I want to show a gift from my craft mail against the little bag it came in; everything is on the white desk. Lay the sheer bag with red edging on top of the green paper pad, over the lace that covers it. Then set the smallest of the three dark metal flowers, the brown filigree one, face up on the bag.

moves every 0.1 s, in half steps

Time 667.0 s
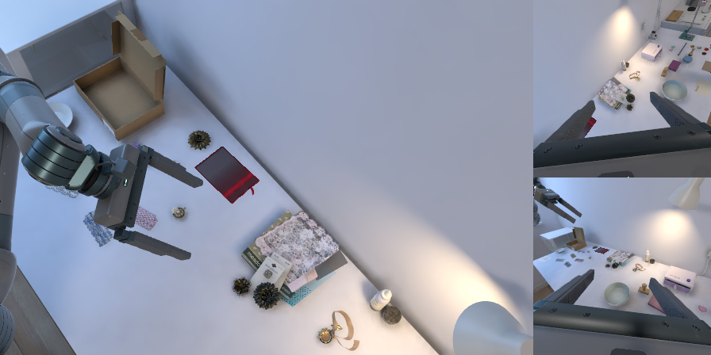C561 R521732224514541590594523475128e467757115 L481714343570571497491505401128e385708400

R498498498 L498498498500500500494
L500510510500496500500
L504532529500490500490
L508556553500482498500
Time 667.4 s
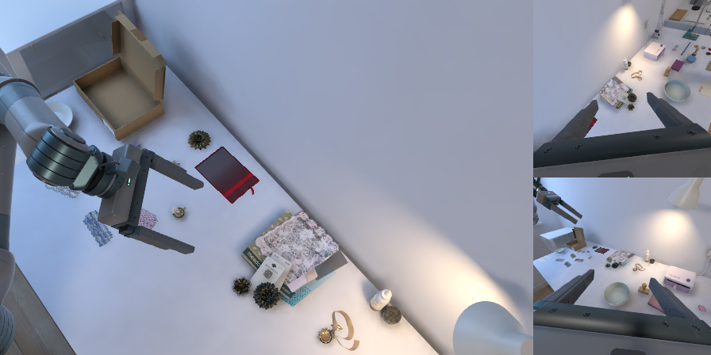C561 R521732224514541590594523475128e467756115 L482717346570572499494505400114e383708400

R496498499 L512576572498476498491
L514588582498474498500
L517594589498472500492
L517596591500470500500e457502491
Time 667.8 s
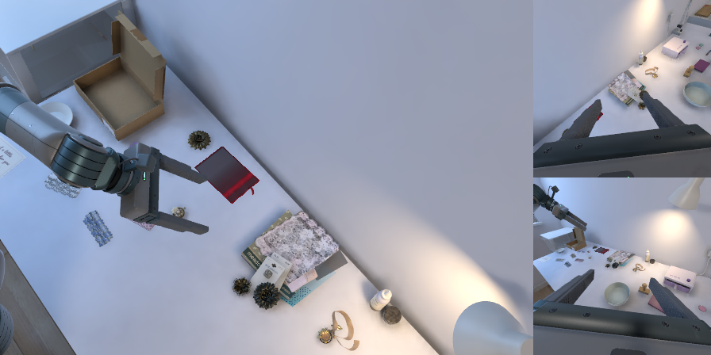C561 R521732224514541590594523475128e467757115 L485733360570571509509503401097e369707397

L517596591500470498491
L515598591500470498500
L515598591500470498491
L515596591498468500500
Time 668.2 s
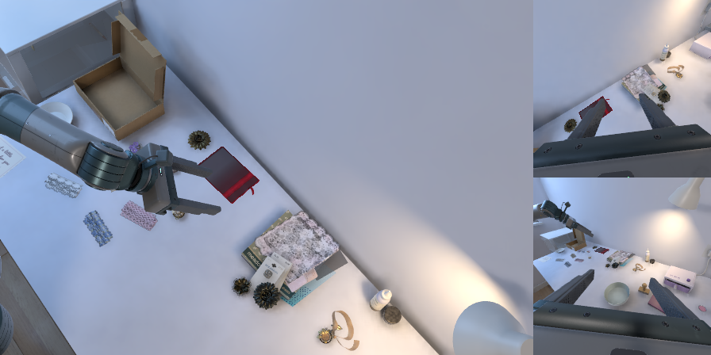C561 R521732224514541590594523475128e467757115 L489750376568571521527503404079e365707396

L517596591498468500491
L517598591500470500500
L515598589500470498492
L515596589500470498500
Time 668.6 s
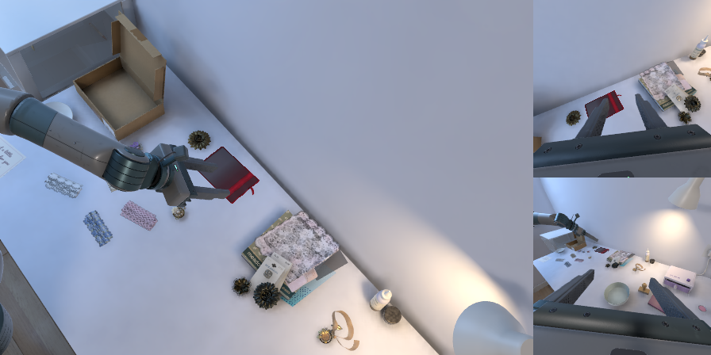C561 R521732224514541590594523475128e467757115 L492767391563571532544502410062e368708397

L515596589500470498491e542526512
L515596591500470500500e548526514
L515596591498470500492
L515592587498470498500
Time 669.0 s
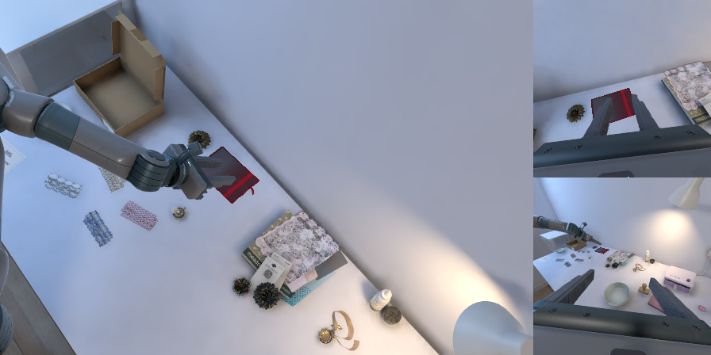C561 R521732224514541590594523475128e467756115 L495784407557571542559500419045e376712399

L514588582500472498497
L511574569500476500500
L508556551500482500500
L504534531500488500500
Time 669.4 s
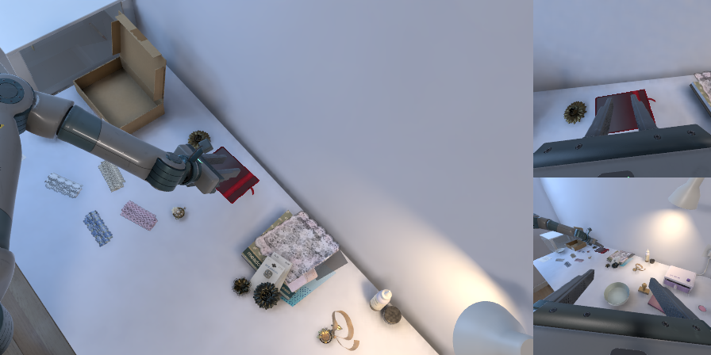C561 R521732224514541590594523475128e466756115 L497797419551571549569500428042e385714400

L501516516
hold
hold
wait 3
L496494497
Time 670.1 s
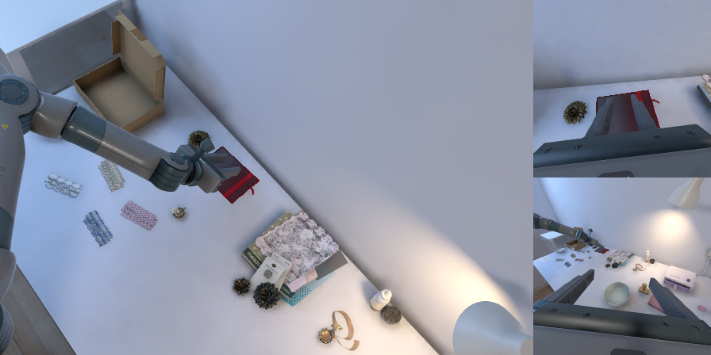C561 R521732224514541590594523475128e466756115 L497798420550571550570500429042e387715400

hold
L496494497
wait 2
L498498498
L498502498
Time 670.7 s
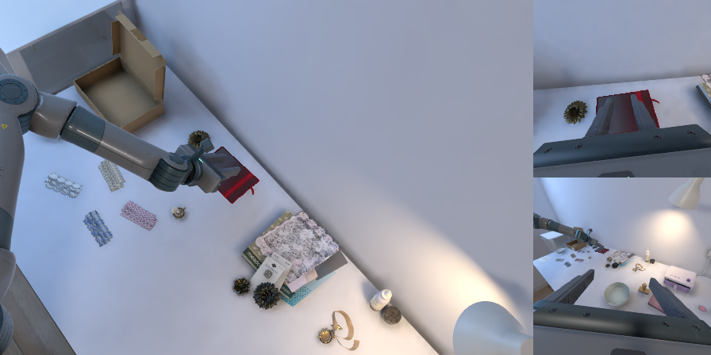C561 R521732224514541590594523475128e466756115 L497798420550571550570500429042e387715400

L498506498
L498508498
L498510498
L498510498
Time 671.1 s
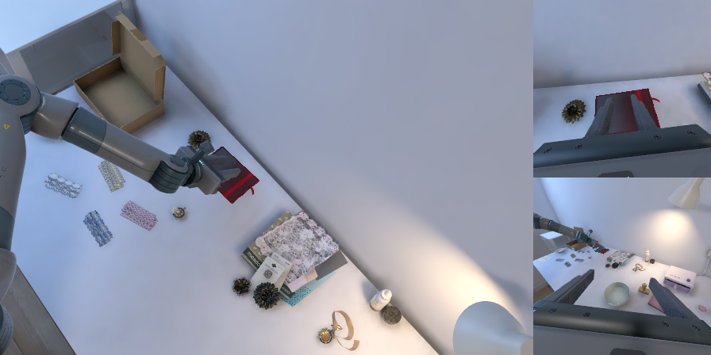C561 R521732224514541590594523475128e466756115 L497800420550571550570500429042e387715400

L498510498
L496510497
L496510497
L496510497
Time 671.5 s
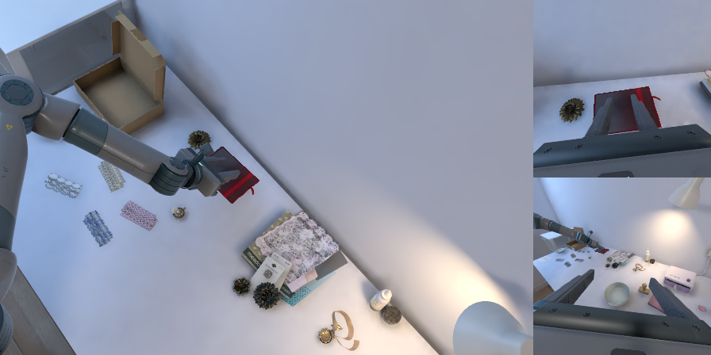C561 R521732224514541590594523475128e466756115 L497802420550571550570500429042e388715401

L498510498
L498510498
L498510500
L498512500
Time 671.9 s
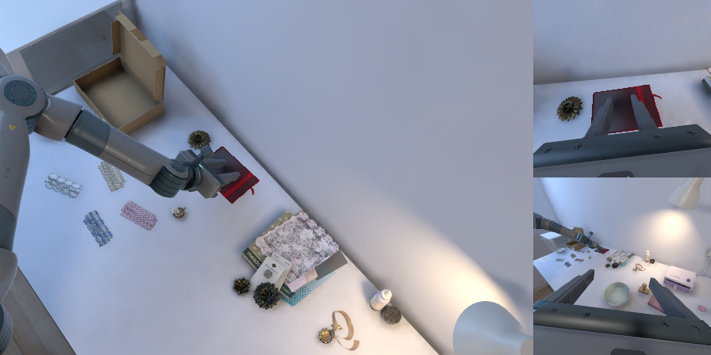C561 R521732224514541590594523475128e466756115 L497804420550571550570500429042e389715401

L498512500
L498496498
hold
L498498500
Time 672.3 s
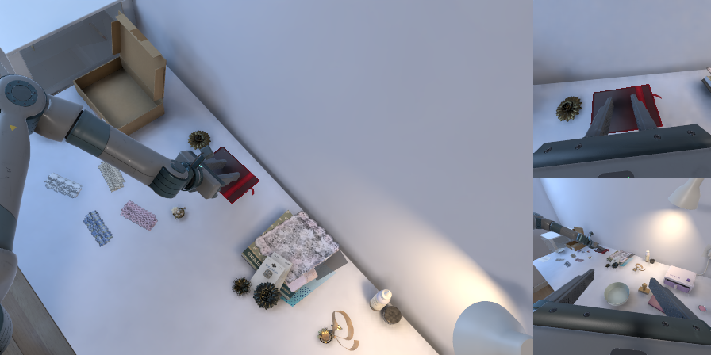C561 R521732224514541590594523475128e466756115 L497804420550571550570500429042e390715401

hold
hold
hold
hold
L498500500500500500490
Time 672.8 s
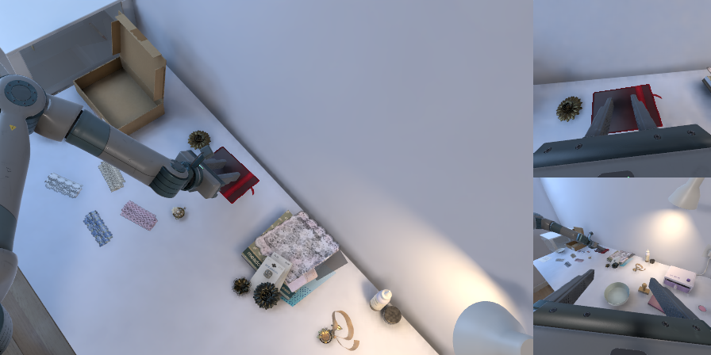C561 R521732224514541590594523475128e466756115 L497804420550571550570500429042e390715401

L498500500500500500490
L498500500500500500490
L498500498500500500490
L498500498500500500490
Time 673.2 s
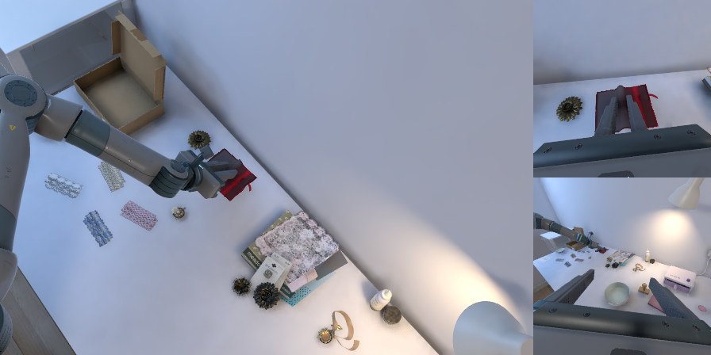C561 R521732224514541590594523475128e466756115 L497804420550571550570500429022e390715401

L498500498500500500490
L498500498500500500490
L498500500500500500494
L498500500500500500494
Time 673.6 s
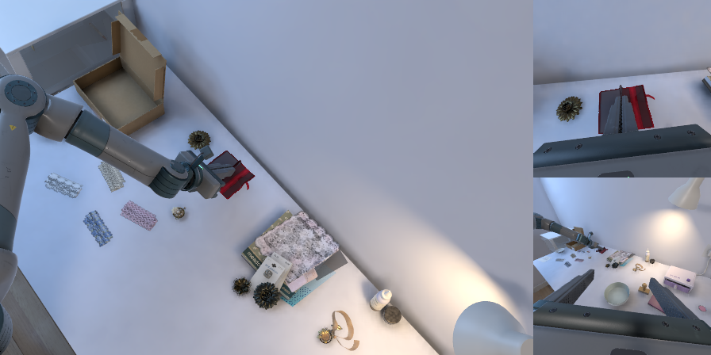C561 R521732224514541590594523475128e466756115 L497804420551570550570500429003e390715401

hold
hold
hold
hold
hold
hold
hold
hold
hold
hold
hold
hold
hold
hold
L498500498
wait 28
L498478500
L498452498
L503420496
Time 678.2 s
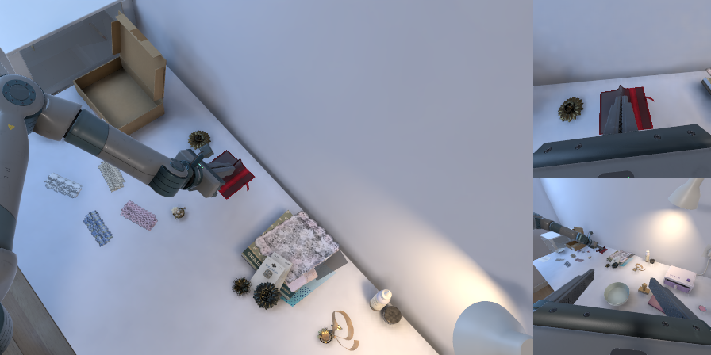C561 R521732225514541590594523475128e466756115 L497802420550571550570500429003e388715401

L506402489
L516402479
L527412469
L534436462
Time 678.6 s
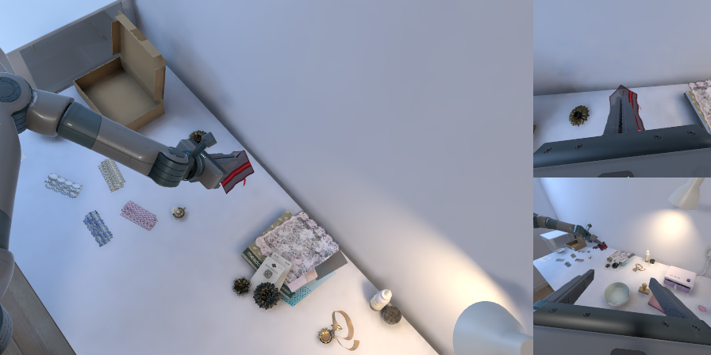C561 R521732224514541590594523475128e466756114 L499786417550571550570500429003e386713400

L532456462
L522476472
hold
hold
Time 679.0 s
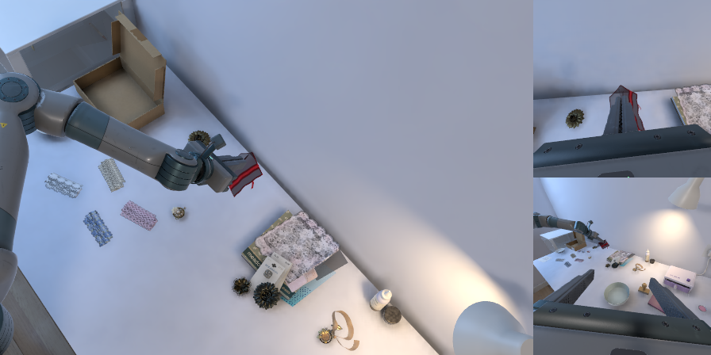C561 R521732224514541590594523475128e466756115 L504781412550571550570500429003e390714401

hold
hold
L521496478
L542494453500502500500
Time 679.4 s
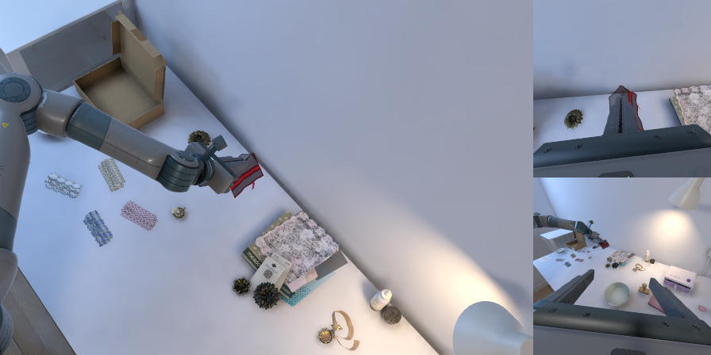C561 R521732224514541590594523475128e466756115 L506781410551571550570500429003e391714401

L568492426500506500500
L581490408500506500500
L589490399500506500500
L592488396500506500500
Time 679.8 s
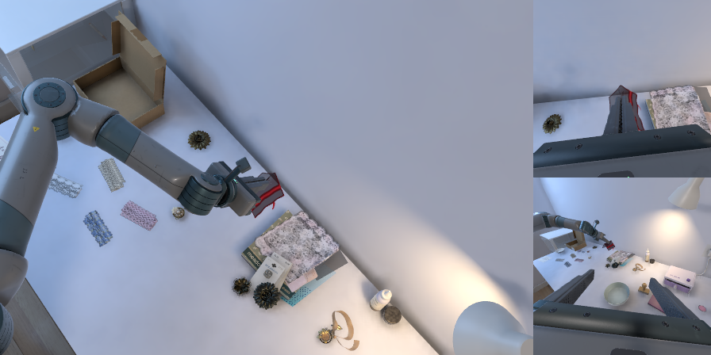C561 R521732224514541590594523475128e466756115 L520780395552571548568500426003e407716400

L594488396500508500500
L594490394500508500500
L594494396500508500500e627510466
L589506399500508500500e620510461
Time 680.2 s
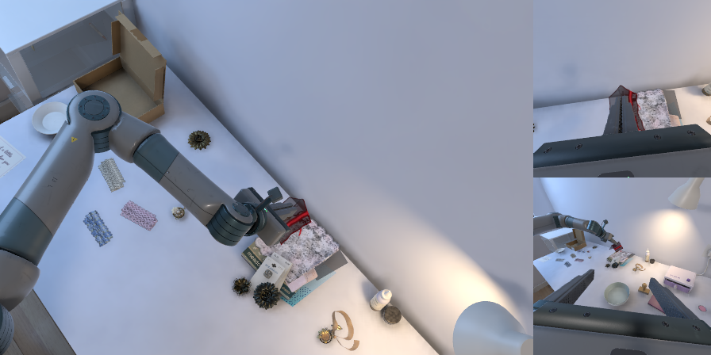C561 R521732224514541590594523475128e466756115 L536779378554571545564500423003e428719396

L569538422e597514464
L543572447e571524469
L520586473e543528480
L505582487e525528487
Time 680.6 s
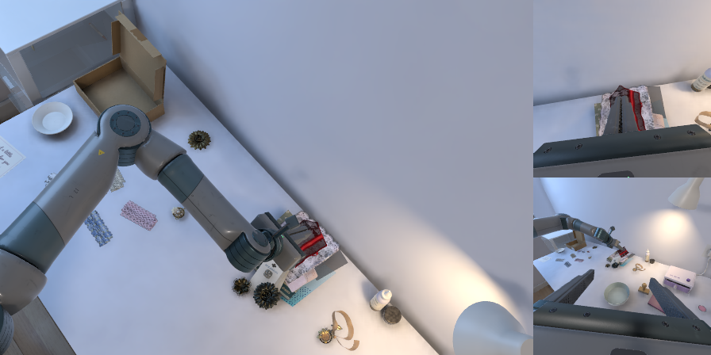C561 R521732224514541590594523475128e466756114 L544790369554571545563500422003e442722391

L499568496e516522491
L496554497
L498532500
hold
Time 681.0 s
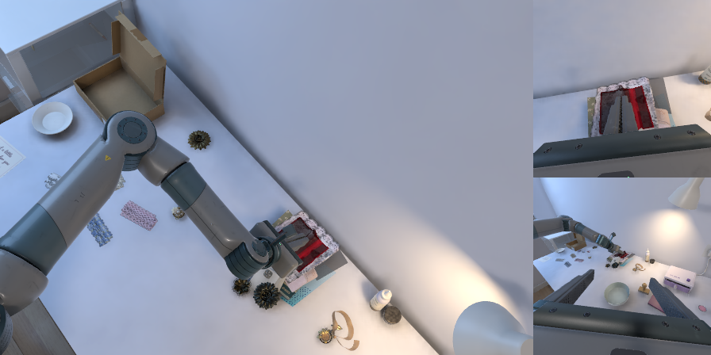C561 R521732224514541590594523475128e466756114 L544799369555571544563500422003e444725390

hold
L498498498
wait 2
L498498498500500500540
L498496500500500500540
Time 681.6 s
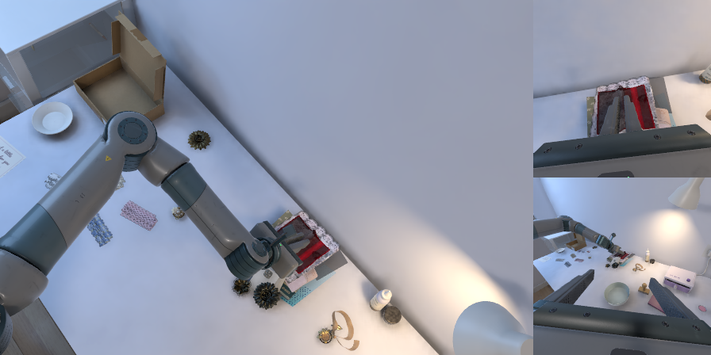C561 R521732224514541590594523475128e466756115 L544800369555571544563500422026e444725389

L498496500500500500539
hold
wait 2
L496484497
L493458495
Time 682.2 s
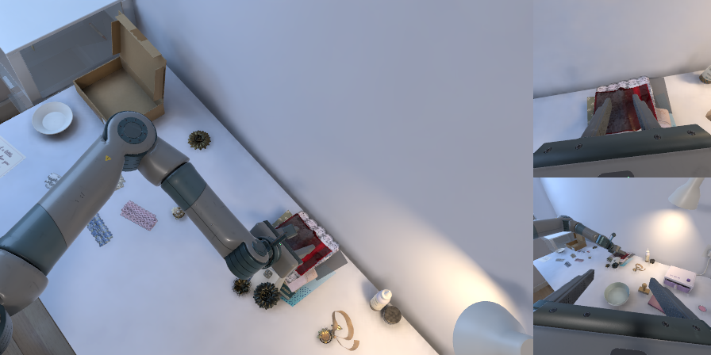C561 R521732224514541590594523475128e466756115 L544799369555571544563500422050e444725390

L482440486500506500503
L466436475500514500500
L450450464500526502500
L438470453497534504500
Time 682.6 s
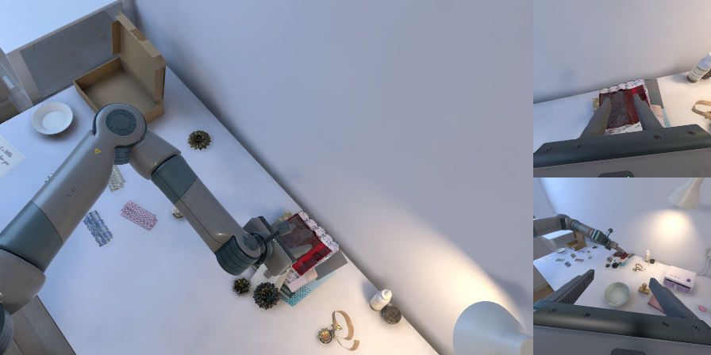C561 R521732224514541590594523475128e466756114 L539790365557571540557500418053e438722392

L431488448497540504506
L430496443497542504500
L428498443499542504503
L426498442499542504500
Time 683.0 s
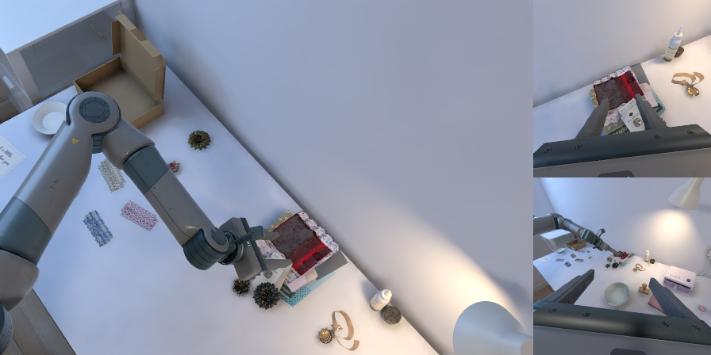C561 R521732224514541590594523475128e466756115 L528789356564573525536500407062e425720397

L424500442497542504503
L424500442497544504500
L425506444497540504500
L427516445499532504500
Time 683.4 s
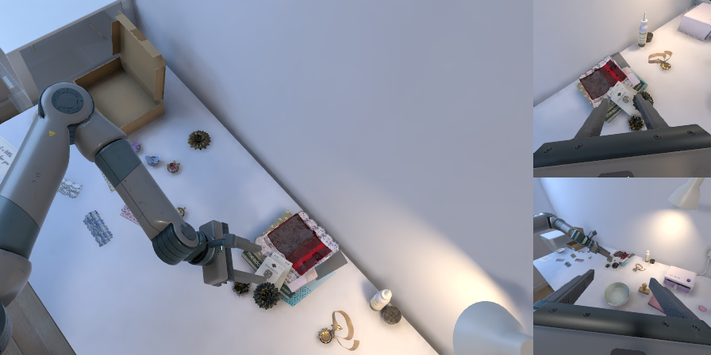C561 R521732224514541590594523475128e466756115 L515789347566575508512500401065e412718400

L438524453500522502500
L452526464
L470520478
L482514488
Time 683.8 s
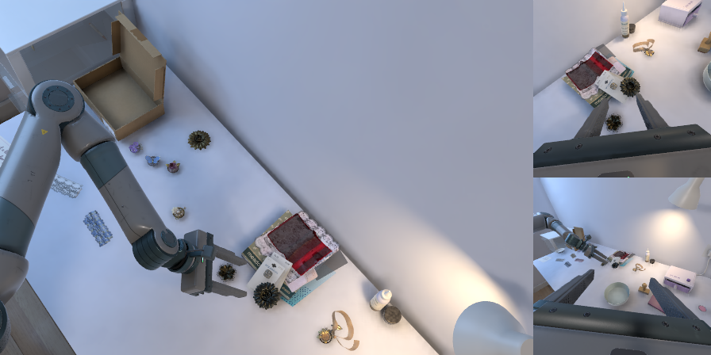C561 R521732224514541590594523475128e466756115 L506793340566575501502500400065e408717400

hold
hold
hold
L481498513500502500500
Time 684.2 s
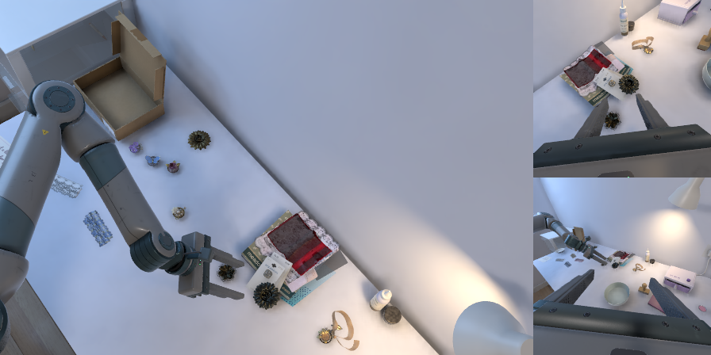C561 R521732224514541590594523475128e466756115 L505795340566575501502500400065e408717400

L464500529500504500500
L451510543500506502500e422484505
L453520544500506502500e428488502
L471532531
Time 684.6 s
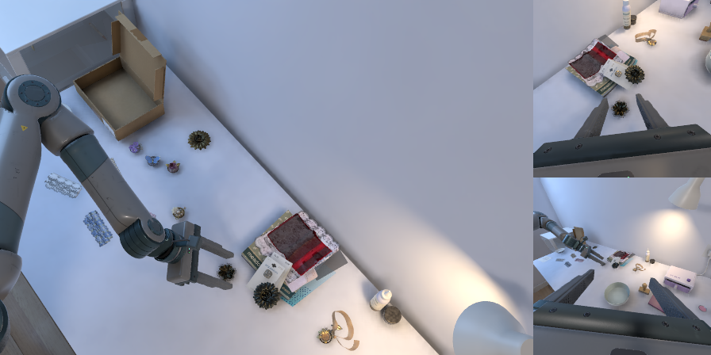C561 R521732224514541590594523475128e467757115 L498797347565576499499500400065e397715401

L493538515
L504542503
L506538499
L502526498
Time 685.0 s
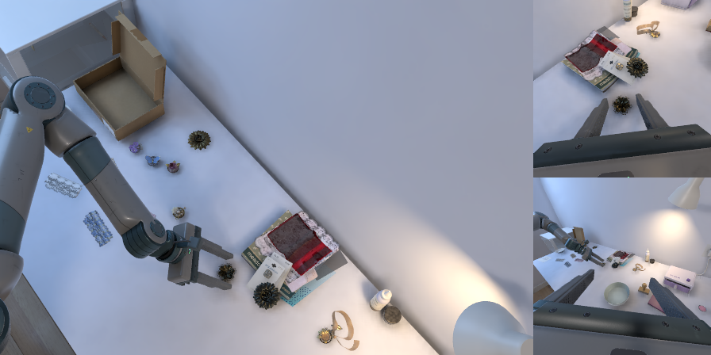C561 R521732224514541590594523475128e467757115 L499804348565576499498500400065e398716401

L500514498
hold
hold
L498502498
L498502498500502500479
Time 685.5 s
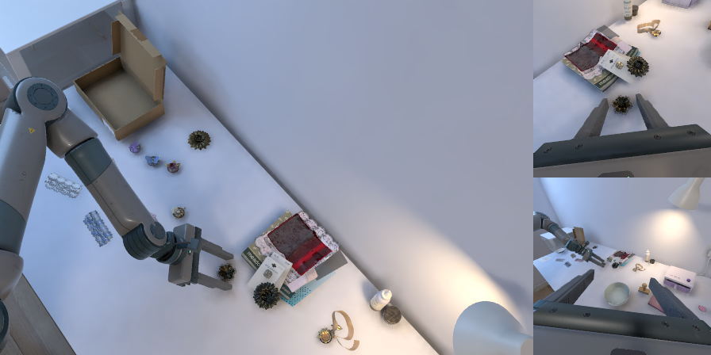C561 R521732224514541590594523475128e467757115 L499805348566575499498500400065e399716401

hold
hold
hold
L498500500
L498482500
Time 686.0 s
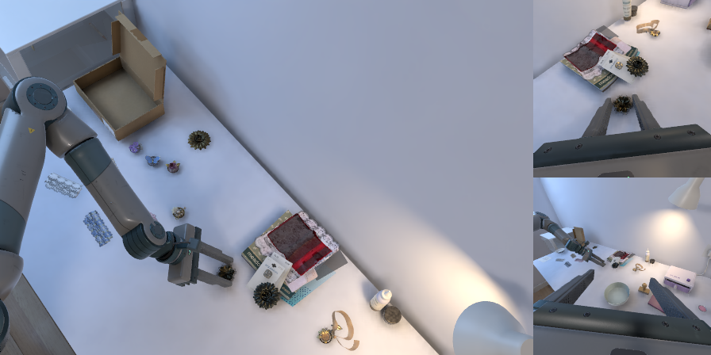C561 R521732224514541590594523475128e467757115 L499805348566575498498500400048e399716401

L498460500
L504438501
L510428502
L519436506
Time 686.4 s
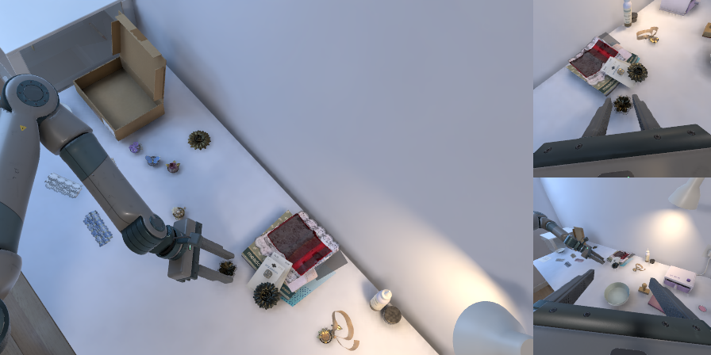C561 R521732224514541590594523475128e467757115 L499797348565576498498500400048e395714401

L523450509
L519470508
hold
hold
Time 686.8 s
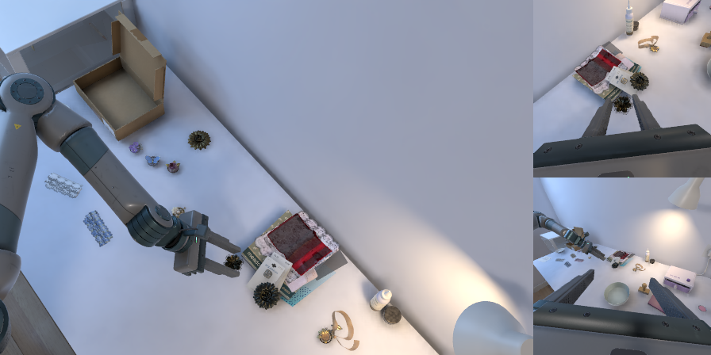C561 R521732224514541590594523475128e467757115 L503791350565576498498500400048e395714401

hold
hold
L525496509500490500500
L553496523500482500500
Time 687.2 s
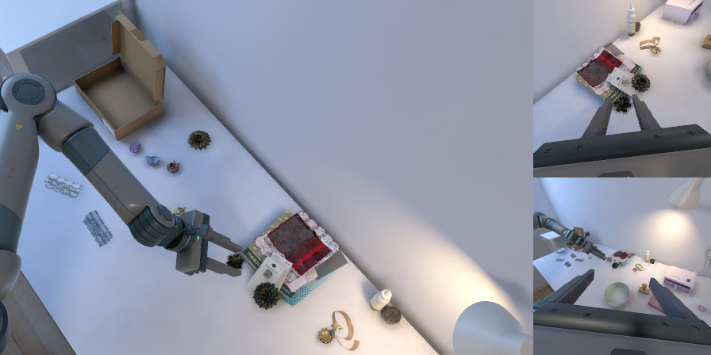C561 R521732224514541590594523475128e467757115 L505791351566576500500500400048e396714401

L585496535500472500500
L603494545500466500500
L613492549500462500500e615522486
L616492552500460500500e618518483
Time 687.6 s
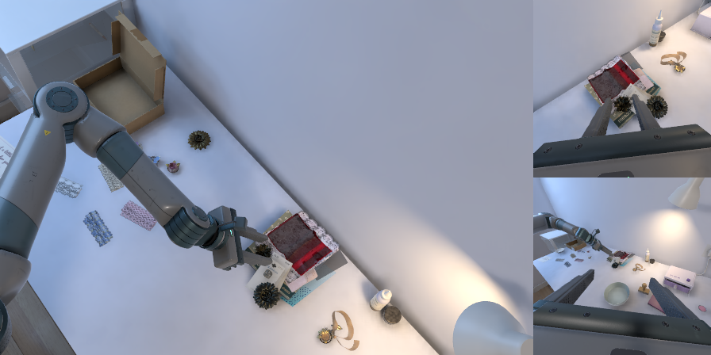C561 R521732224514541590594523475128e467757115 L523790358564576512520499402048e411718400

L614494551502458498500e621516475
L609498548502460498500e616516470
L588514538502468498500e598518470
L562532527502478498500e572518476
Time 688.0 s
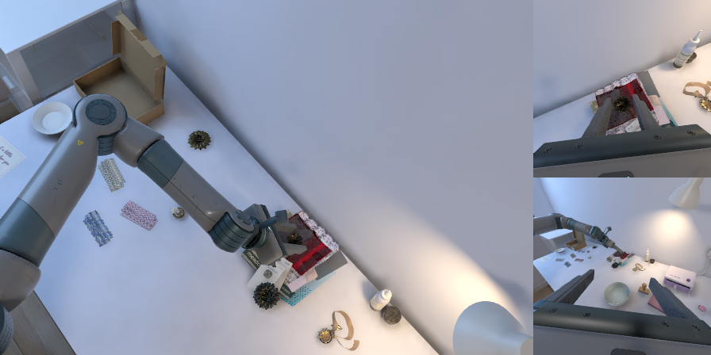C561 R521732224514541590594523475128e466756114 L541791366559576526540499409048e430720396

L532544514e546516483
L511546506
L502538500
L498530500500500500500
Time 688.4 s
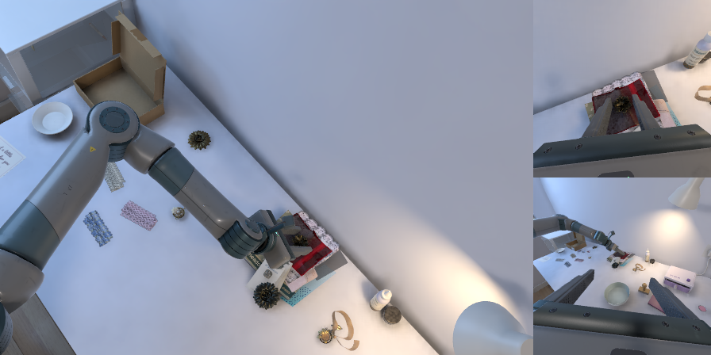C561 R521732224514541590594523475128e466756114 L544799368559575528543500410048e435723393

L498518498
hold
hold
hold
L498498500500500500510
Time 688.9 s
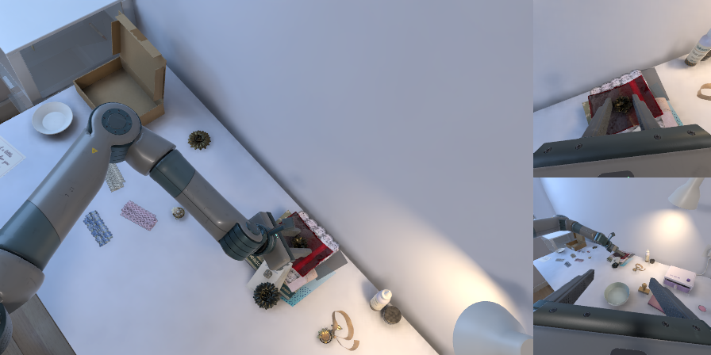C561 R521732224514541590594523475128e466756114 L544801367559576528543500410048e436724393

L498498500500500500506
hold
hold
L496492497
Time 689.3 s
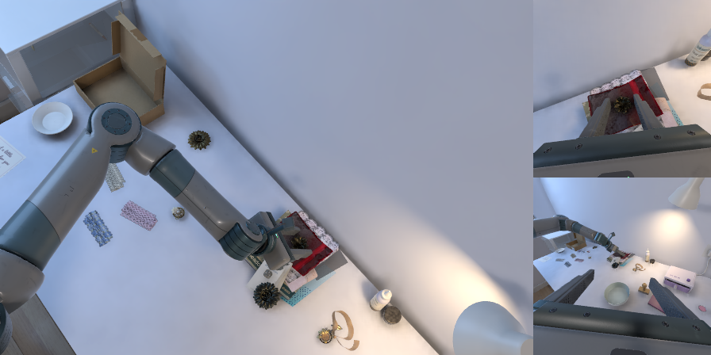C561 R521732224514541590594523475128e466756114 L543801368559576528543500410054e436724393

L496468497
L493438496
L480408490
L463392480500500500516
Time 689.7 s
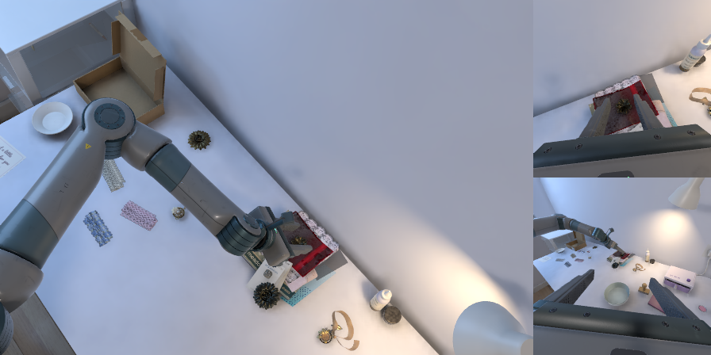C561 R521732224514541590594523475128e466756115 L542791367559576528543500410054e434721394

L448388473
L442398472500500500528
L450418476
L463440480
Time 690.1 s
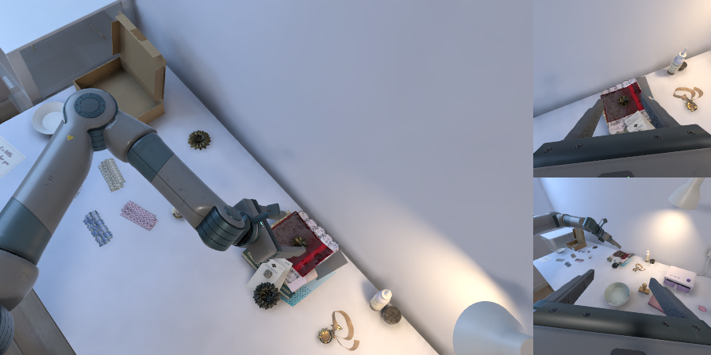C561 R521732224514541590594523475128e466756114 L533774362559576528543500410087e427718396

L478466489
L489484494
hold
L498496498
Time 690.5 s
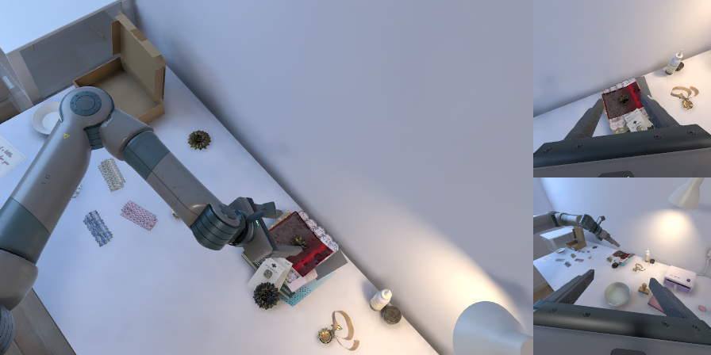C561 R521732224514541590594523475128e466756115 L531772362559576528543500410087e426717397

hold
hold
hold
hold
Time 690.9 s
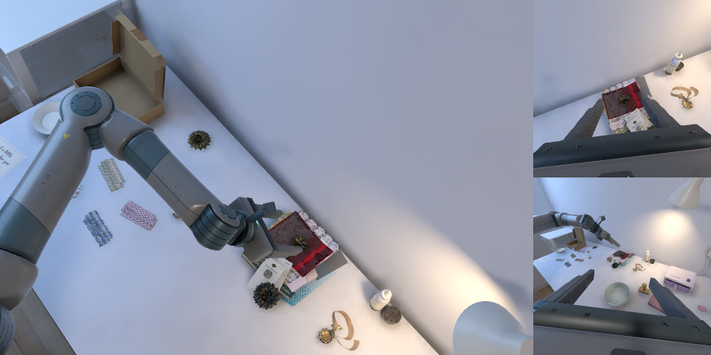C561 R521732224514541590594523475128e466756115 L531772362559576528543500410087e426717397

hold
hold
hold
hold
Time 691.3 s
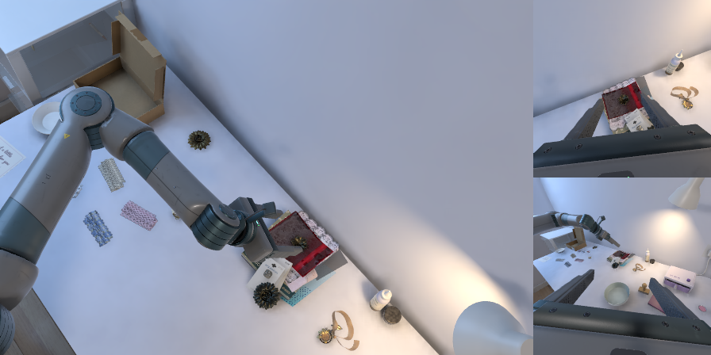C561 R521732224514541590594523475128e466756115 L531772362559576528543500410087e426717397

done
